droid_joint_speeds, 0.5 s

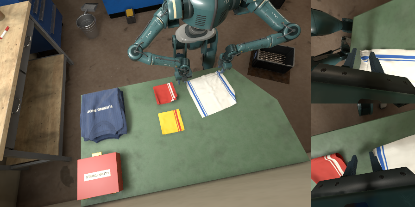R joints 67 54 -99 126 61 -76 75, 317 -191 827, 1 0 -100, -2 100 0, 35. L joints 73 36 -108 127 64 -77 5, 275 108 829, -5 0 -100, 100 -1 -5, 38. Torso joints 422. Base. Camera 875 -401 1843, -39 -1 -92, 17 98 -8

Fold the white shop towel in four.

[0.24, 0.05, 0.10, 0.10, 0.30, -0.14, -0.65, 0.68, 0.20, 0.05, 0.12, 0.16, 0.24, -0.11, 0.03, 0.63, 0.001, 0.000, 0.000, 0.000]
